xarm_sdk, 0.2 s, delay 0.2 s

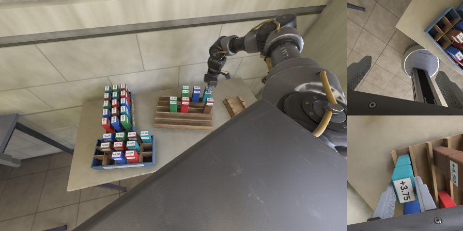R 485 -577 974, 0 -1 -100, -79 62 0, 31. L 430 330 1237, 0 0 -100, 0 -100 0, 110. Base. Head -35 57. Camera 107 -40 1618, 44 -31 -84, -57 -82 0
right.set_servo_cartesian([485.2, -577.4, 974.3, -179.8, -0.3, -128.0])
right.set_gripper_position(243)
left.set_servo_cartesian([430.4, 329.8, 1237.2, 180.0, 0.0, 0.0])
left.set_gripper_position(850)
base.move(0.0, 0.0, 0.0)
head.move(-34.7, 57.3)

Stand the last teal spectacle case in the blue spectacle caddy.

right.set_servo_cartesian([485.4, -577.6, 1009.1, -179.9, -0.2, -128.0])
right.set_gripper_position(198)
left.set_servo_cartesian([430.4, 329.7, 1237.2, 180.0, 0.0, 0.0])
